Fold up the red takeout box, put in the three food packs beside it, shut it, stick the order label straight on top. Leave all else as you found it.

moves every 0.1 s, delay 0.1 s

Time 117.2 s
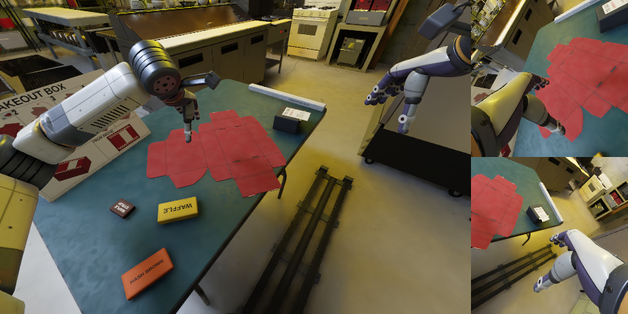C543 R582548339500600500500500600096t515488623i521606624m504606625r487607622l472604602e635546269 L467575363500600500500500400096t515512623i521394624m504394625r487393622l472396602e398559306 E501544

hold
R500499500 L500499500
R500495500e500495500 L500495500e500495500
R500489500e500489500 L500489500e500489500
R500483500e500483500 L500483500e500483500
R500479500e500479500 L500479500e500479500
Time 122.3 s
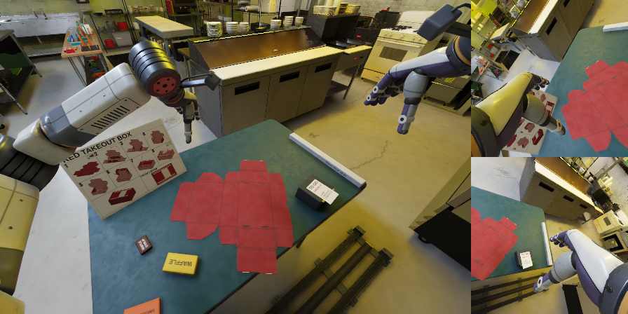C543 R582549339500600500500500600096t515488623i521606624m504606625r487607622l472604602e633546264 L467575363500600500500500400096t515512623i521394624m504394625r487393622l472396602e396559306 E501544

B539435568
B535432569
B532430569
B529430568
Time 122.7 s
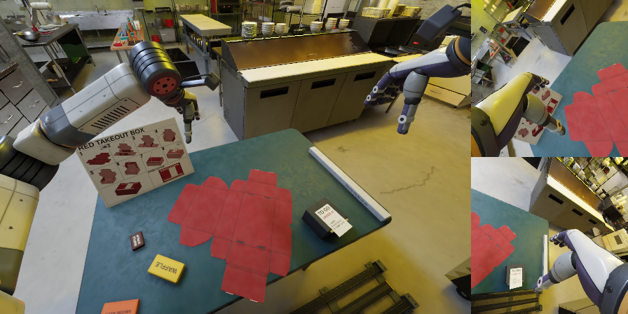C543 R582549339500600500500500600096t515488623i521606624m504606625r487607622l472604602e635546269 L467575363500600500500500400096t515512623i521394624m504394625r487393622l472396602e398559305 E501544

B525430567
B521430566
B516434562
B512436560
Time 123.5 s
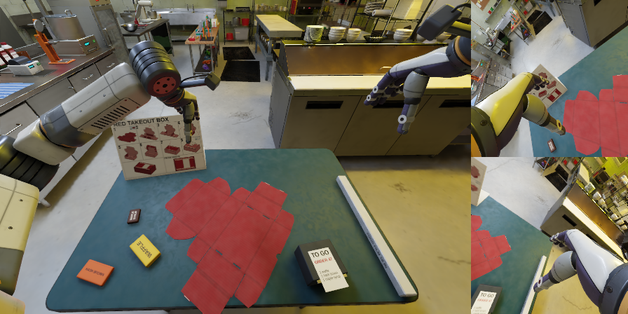C543 R582549339500600500500500600096t515488623i521606624m504606625r487607622l472604602e632546266 L467575363500600500500500400096t515512623i521394624m504394625r487393622l472396602e396559307 E501544

B500462538
B499468532
B498474527
B498480521
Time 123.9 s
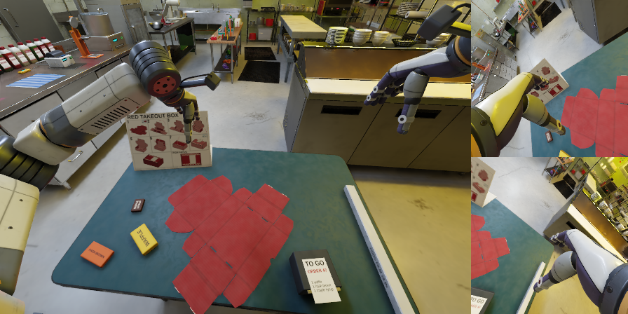C543 R582549339500600500500500600096t515488623i521606624m504606625r487607622l472604602e633546268 L467575363500600500500500400096t515512623i521394624m504394625r487393622l472396602e397559307 E501544

B499486515
B499492508
hold
hold
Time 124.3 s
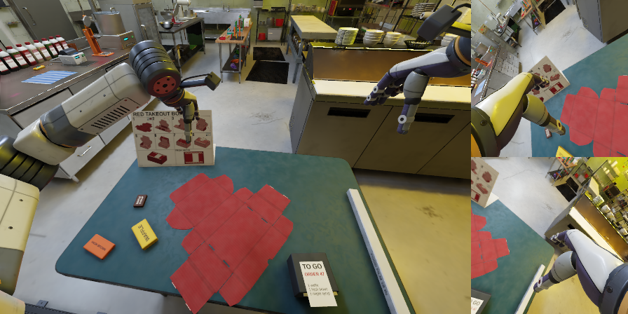C543 R582549339500600500500500600096t515488623i521606624m504606625r487607622l472604602e634546269 L467575363500600500500500400096t515512623i521394624m504394625r487393622l472396602e397559305 E501544

hold
hold
hold
hold
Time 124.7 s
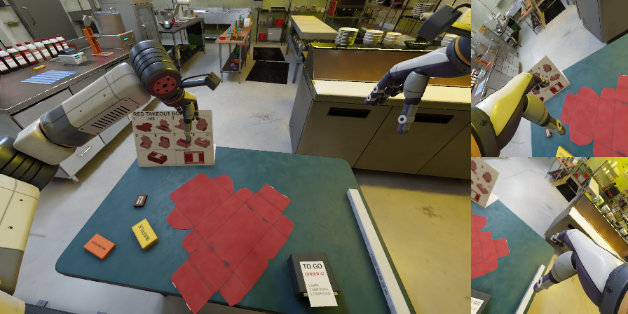C543 R582548339500600500500500600096t515488623i521606624m504606625r487607622l472604602e635546269 L467575363500600500500500400096t515512623i521394624m504394625r487393622l472396602e398559306 E501544

hold
hold
E500501
E500516
E499542
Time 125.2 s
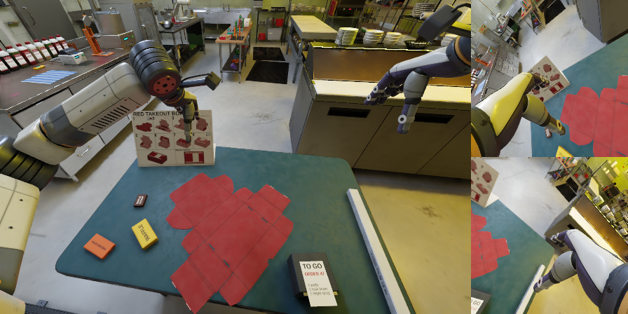C544 R582548339500600500500500600096t515488623i521606624m504606625r487607622l472604602e635546269 L467575364500600500500500400096t515512623i521394624m504394625r487393622l472396602e398559306 E501544

E498566
E498573
E498556
hold
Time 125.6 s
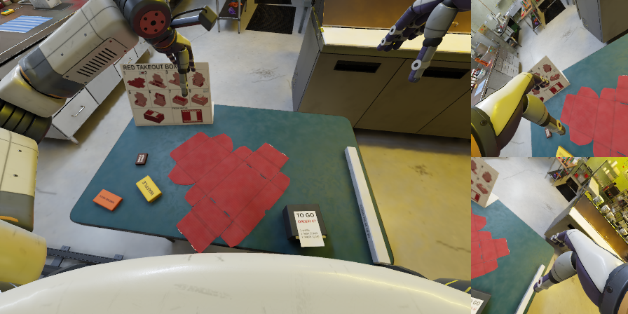C557 R581544343500600500499500600096t515488623i521606624m504606625r487607622l472604602e634542273 L466570367500600500500500400096t515512623i521394624m504394625r487393622l472396602e397555308 E500558

hold
hold
hold
hold
hold
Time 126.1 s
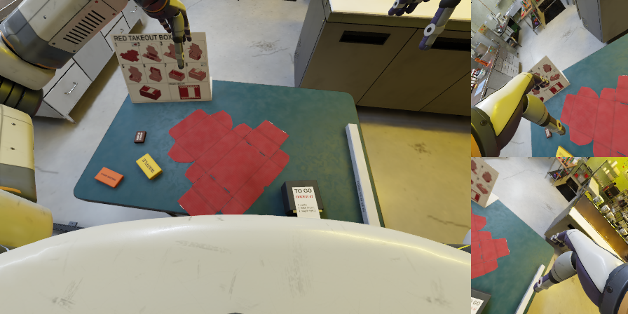C562 R581543345500600500499500600096t515488623i521606624m504606625r487607622l472604602e634540275 L466569368500600500501500400096t515512623i521394624m504394625r487393622l472396602e397554309 E500562

hold
B500497508
B499492524
B498485543
B497480556
B496478562
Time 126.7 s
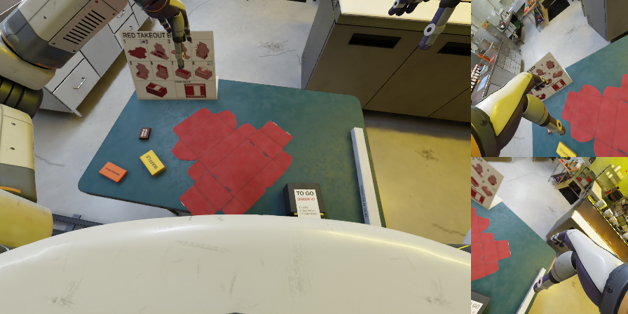C562 R581543345500600500499500600096t515488623i521606624m504606625r487607622l472604602e634540275 L466569368500600500501500400096t515512623i521394624m504394625r487393622l472396602e397554309 E500562

B495479560
B495484547
B496490530
hold
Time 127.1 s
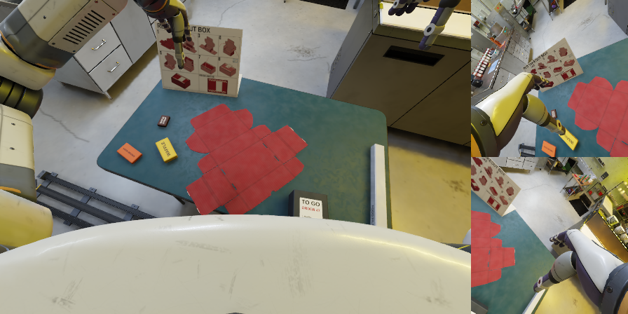C562 R581543345500600500499500600096t515488623i521606624m504606625r487607622l472604602e634540275 L466569368500600500501500400096t515512623i521394624m504394625r487393622l472396602e397554309 E500562

hold
hold
hold
hold
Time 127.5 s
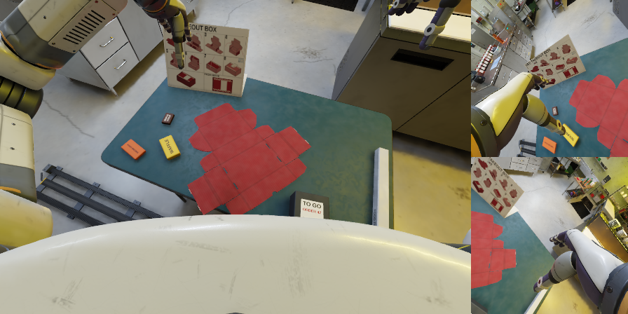C562 R581543344500600500499500600096t515488623i521606624m504606625r487607622l472604602e634540275 L466569368500600500501500400096t515512623i521394624m504394625r487393622l472396602e397554309 E500562

hold
hold
L501501502500501500500
L504503506501502499500e505510502
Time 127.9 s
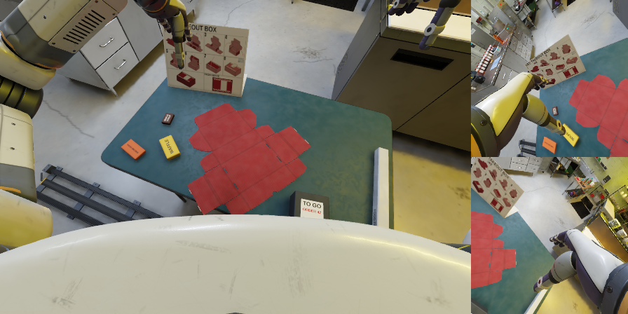C562 R581543345500600500499500600096t515488623i521606624m504606625r487607622l472604602e634540275 L466569368500600500501500400096t515512623i521394624m504394625r487393622l472396602e397554310 E500562

L506506511502504499500e510518504
L508510516502506498500e513527504
L508515521502507498500e518535504
L506521525502507498500e521542502
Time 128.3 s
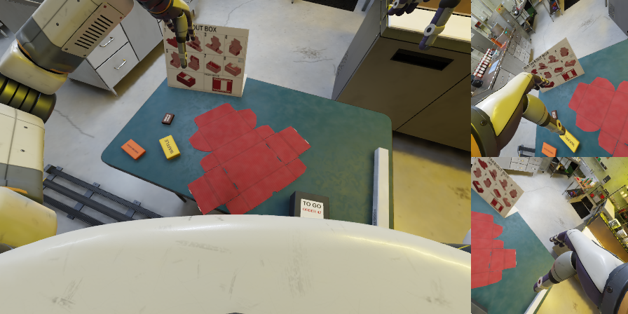C562 R581543345500600500499500600096t515488623i521606624m504606625r487607622l472604602e634540275 L468571372501600502496502400096t515512623i521394624m504394625r487393622l472396602e400559311 E500562

L503529527502507498500e524549498
L498538527502506499500e526554493
L492549525500504499500e528558488
L485559521498502500500e529558483
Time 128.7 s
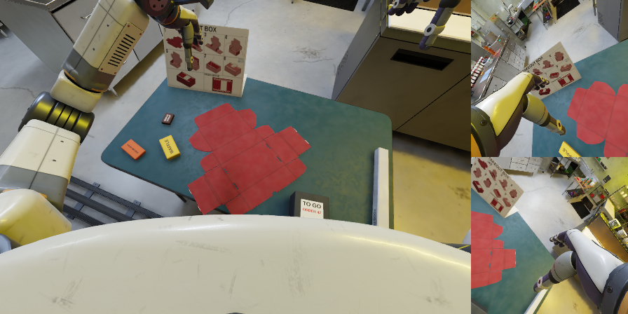C562 R581543345500600500499500600096t515488623i521606624m504606625r487607622l472604602e634540275 L469581381504600504487504401096t515512623i521394624m504394625r487393622l472396602e408577310 E500562

L479569516496501501500e529557477
L475577508494500502500e529554472
L474582500493500503500e528550469
L474581492492499504500e525543469
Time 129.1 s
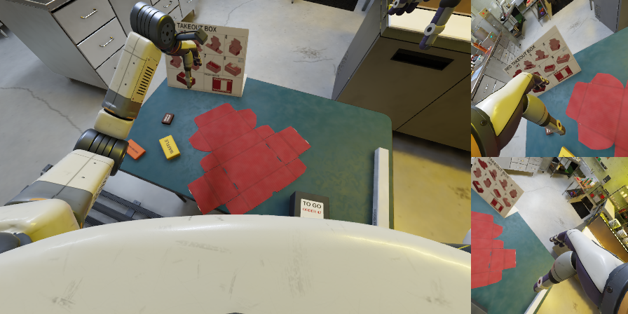C562 R581543345500600500499500600096t515488623i521606624m504606625r487607622l472604602e634540275 L461609388504600497485498401096t515512623i521394624m504394625r487393622l472396602e422602300 E500562

L477574486491499504500e522535471
L480564483492500504500e518527474
L485548485493500503500e514519480
L490532489496500503500e509512487
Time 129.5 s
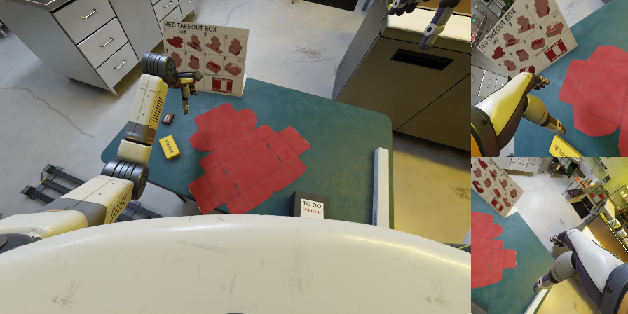C562 R581543345500600500499500600096t515488623i521606624m504606625r487607622l472604602e634540275 L453634383500599487486487402096t515512623i521394624m504394625r487393622l472396602e428612292 E500562

L495516494
hold
L500500500500500500500
hold
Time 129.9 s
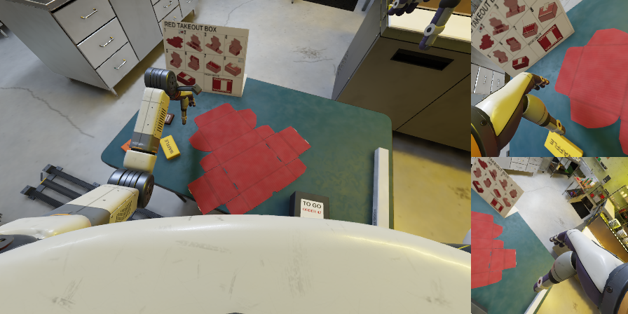C562 R581543345500600500499500600096t515488623i521606624m504606625r487607622l472604602e634540275 L450643380497599483486483402096t515512623i521394624m504394625r487393622l472396602e430615288 E500562

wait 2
R498501500500500501500
R493504501499499504500
R486508501498498507500
R479513501496497511500
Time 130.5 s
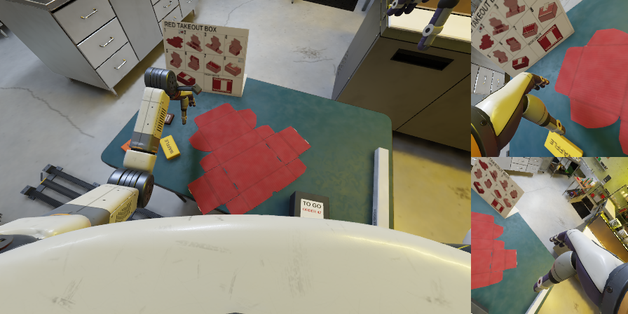C562 R580543345498600500499500600096t515488623i521606624m504606625r487607622l472604602e634541275 L450643380497599483486483402096t515512623i521394624m504394625r487393622l472396602e430615288 E500562

R472516501494497515500
R465518500492497519500
R459519498490497523500e499509503
R453519495487498528500e500509501
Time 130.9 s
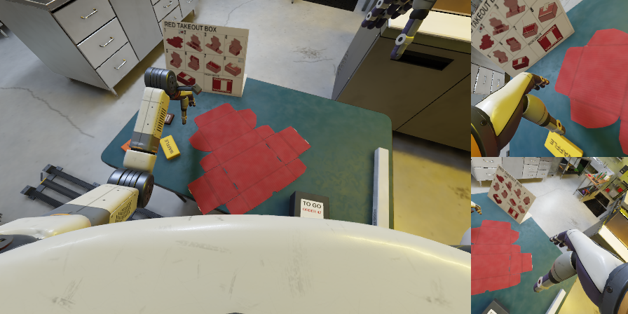C562 R570549345481598492494507600096t515488623i521606624m504606625r487607622l472604602e634543277 L450642380497599483486483402096t515512623i521394624m504394625r487393622l472396602e430615288 E500562

R449518492484500532500e500510500
R446514490480503536500e499514502
R446510490476505539500e498516503
R448503492471508542500e500518500
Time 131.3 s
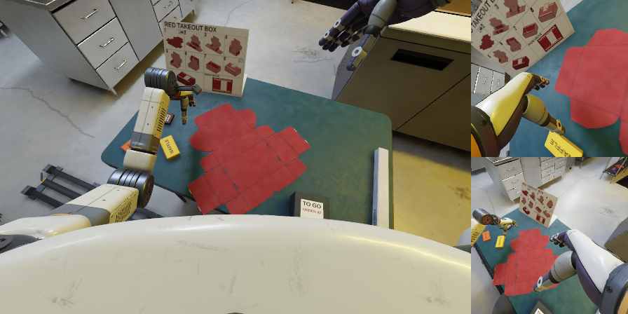C562 R547555340441575471487526596096t515488623i521606624m504606625r487607622l472604602e633549278 L450643380497599483486483402096t515512623i521394624m504394625r487393622l472396602e430615288 E500562

R452497495466511545500e499519500
R459493501461515546500e499521499
R467492510455518547500e499523498
R479494521451521546500e498522498 L500499500
